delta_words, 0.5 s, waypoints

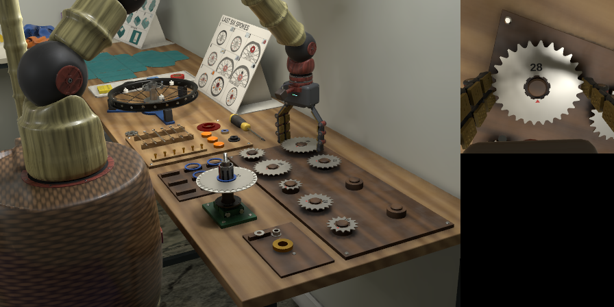R 165 657 1638, 0 100 -1, 71 0 -71, 116. Camera 1487, -2 38 92, 100 6 0

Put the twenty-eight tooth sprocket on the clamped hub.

R left 66 up 78 near 111 cw 7 close 5
